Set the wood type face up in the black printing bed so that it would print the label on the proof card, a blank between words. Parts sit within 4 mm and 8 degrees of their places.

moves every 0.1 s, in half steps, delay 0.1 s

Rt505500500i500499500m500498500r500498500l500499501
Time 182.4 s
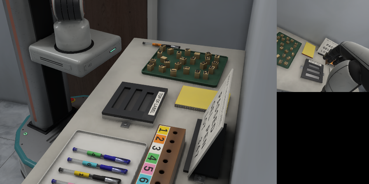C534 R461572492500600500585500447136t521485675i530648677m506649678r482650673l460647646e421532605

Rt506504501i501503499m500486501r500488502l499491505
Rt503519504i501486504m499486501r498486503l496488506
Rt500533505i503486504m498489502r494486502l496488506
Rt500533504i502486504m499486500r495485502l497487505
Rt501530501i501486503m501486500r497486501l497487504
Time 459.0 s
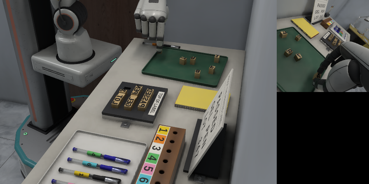C534 R510637531498600492488492401003t529547677i530584678m507557590r486554583l470554578e414543590

R471472443500440500500
R471482437500442498500
R471488439498450498500
R471494439498458498500
R471494439498466496500
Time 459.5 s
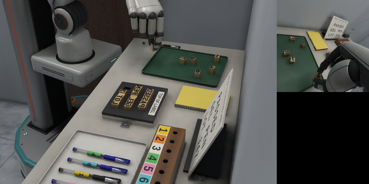C534 R504630517501600493538494408003t529547677i530584678m507557590r486554583l470554578e399547602

R471496437498472496500
R473498437498476498500
R473500439498480498500
R473500439498480498500
R473500439498478498500
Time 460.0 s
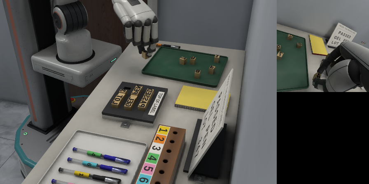C534 R497629500504600494561492421002t529547677i530584678m507557590r486554583l470554578e408546607

R473500439498478500500
R473502439500476500500
R473504437500470500500
R470504431498466498500
R470508433498464498500
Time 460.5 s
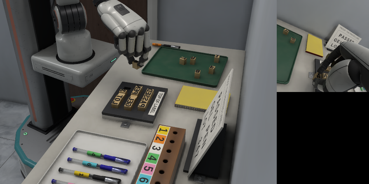C534 R490629483506600495578492438002t529547677i530584678m507557590r486554583l470554578e419543596

R473514437500464498500
R476526448500468500500
R482534466498476500500
R492532483498486500500
R498526496
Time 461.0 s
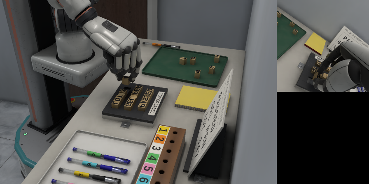C534 R483635468508600497593491464002t529547677i530584678m507557590r486554583l470554578e425544574

R500514502
R500504502500502500500
R500498502
hold
hold
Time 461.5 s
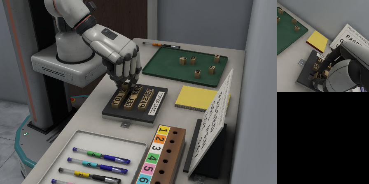C534 R483638467508600497593491465002t529547677i530584678m507557590r486554583l470554578e426544572

hold
hold
R500498502
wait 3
R498502498498494500500
R496502496498490502500
R498504498498492502500
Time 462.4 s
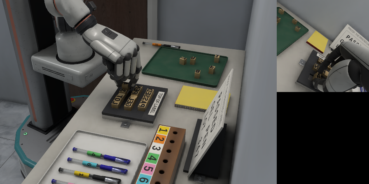C534 R483639467508600496594491467002t529547677i530584678m507557590r486554583l470554578e426544572

R500502498
R502502500500500500500
R500502500
R496504500499500494500
R494504501497500488500
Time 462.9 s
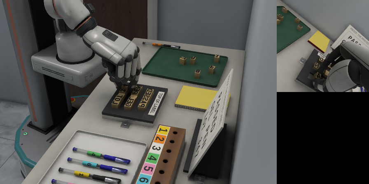C534 R483640466507600496595492470002t529547677i530584678m507557590r486554583l470554578e426545570

R496502500497500490500
hold
hold
Rt502495500i500499500
Rt504491500i500501500
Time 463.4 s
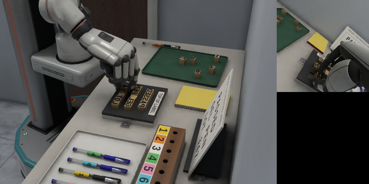C534 R482640466513599494594486470003t529547677i530584678m507557590r486554583l470554578e426545570

Rt506490500i500501500
Rt502495500
Rt498502500
Rt495505500
Ri500501500
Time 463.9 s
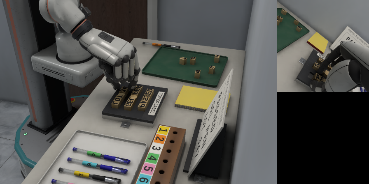C534 R482640466513599494594486470012t533538677i530585678m507557590r486554583l470554578e426545570

hold
hold
R498496502
R498490502
R500478502
R505466506500502500500
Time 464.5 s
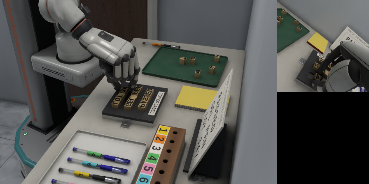C534 R482639466513599494594486470008t529542677i530586678m507557590r486554583l470554578e425545570

R523464526500508502500
R548468549500516502500
R569478571502524504500
R578488582502528504500
R578494582500526504500
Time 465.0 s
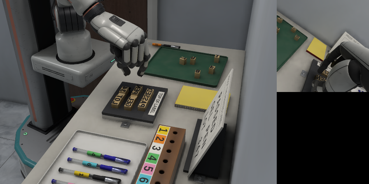C534 R492632476511599494591488459008t529542677i530586678m507557590r486554583l470554578e424543583

R574496580502522502500
R573498578502516500500
R575498578502514500500
R575500578502512500500
R575502576502508500500
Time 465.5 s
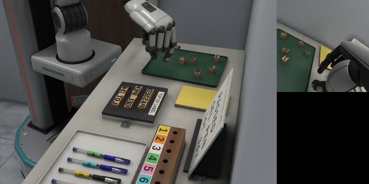C534 R512631497506600494581491443008t529542677i530586678m507557590r486554583l470554578e417543595

R569508571502506498500
R557512560502504498500
R541518546
R528522529502502498500
R514518515
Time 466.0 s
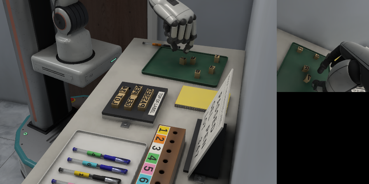C534 R529634515505600494578492439008t529542677i530586678m507557590r486554583l470554578e416543593

R505510506
hold
hold
hold
hold
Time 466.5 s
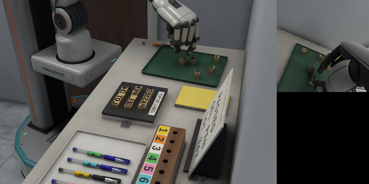C534 R531637517506600494578492438008t529542677i530586678m507557590r486554583l470554578e416543592

hold
R496498498
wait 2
R500500500
hold
Rt499502500i500502500
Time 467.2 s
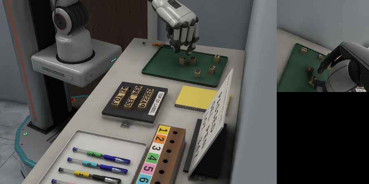C534 R531637517506600494578492438008t529542677i530586678m507557590r486554583l470554578e416543592

hold
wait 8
R500512500
R500526502500500502500
R500528502
R500522500
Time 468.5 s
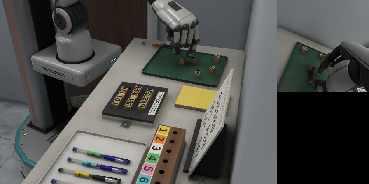C534 R531640517505600495578492438007t528544677i530588678m507557590r486554583l470554578e417543591

R500516500
R498510500
R498504500
R498502498
hold
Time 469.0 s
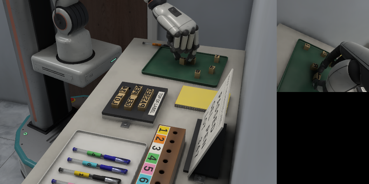C534 R531644517505600494578492438007t528544677i530588678m507557590r486554583l470554578e419543590

R500500500
hold
hold
Rt500504500i500496499
hold
